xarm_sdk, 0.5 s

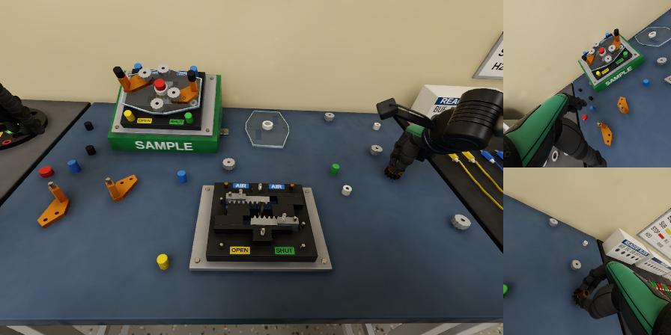R 467 -454 30, 6 -3 -100, 76 -65 7, 8, tips 15 36 124, 23 59 125, 6 60 125, -10 41 58, -21 40 53. L 497 205 154, 0 0 -100, -99 17 0, 96, tips 15 12 123, 21 -106 124, 4 -106 125, -13 -107 122, -28 -104 102. Base. Head -16 32. Camera 176 -24 379, 69 -23 -69, -26 -96 6
right.set_servo_cartesian([466.8, -454.1, 29.8, 176.1, -0.8, 49.3])
right.set_gripper_position(74)
right.move_thumb(15.2, 35.7, 123.6)
right.move_index(23.5, 58.6, 124.8)
right.move_middle(5.9, 59.5, 124.8)
right.move_ring(-9.7, 40.7, 58.0)
right.move_little(-21.5, 40.3, 52.7)
left.set_servo_cartesian([496.9, 205.3, 154.1, -179.9, 0.0, -99.6])
left.set_gripper_position(850)
left.move_thumb(15.0, 12.1, 123.0)
left.move_index(21.1, -105.7, 124.2)
left.move_middle(3.9, -106.4, 125.5)
left.move_ring(-12.5, -106.9, 121.5)
left.move_little(-28.1, -104.4, 102.2)
base.move(0.0, 0.0, 0.0)
head.move(-15.6, 31.9)

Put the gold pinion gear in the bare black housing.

right.set_servo_cartesian([465.1, -455.4, 29.1, 176.5, -0.6, 49.3])
right.set_gripper_position(0)
right.move_thumb(15.4, 43.3, 121.5)
right.move_index(22.7, 55.4, 123.9)
right.move_middle(5.9, 55.1, 123.1)
right.move_ring(-9.8, 41.5, 56.8)
right.move_little(-21.4, 41.0, 51.9)
left.set_servo_cartesian([496.6, 205.5, 154.1, -179.9, 0.0, -99.6])
left.move_thumb(15.0, 12.0, 123.1)
left.move_middle(3.9, -106.3, 125.5)
head.move(-15.8, 31.9)
